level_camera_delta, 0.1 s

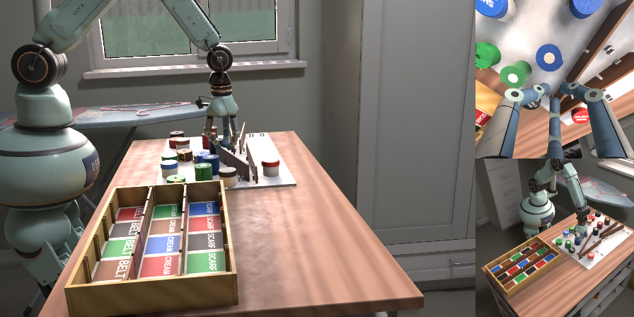R -57 371 1317, 0 100 0, 93 0 37, 19, tips 0 -17 147, 15 9 147, -15 9 147. Base. Camera 475, -1 30 95, 100 4 0

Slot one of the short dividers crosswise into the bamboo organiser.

R513505536501498500501i500500500m500500500
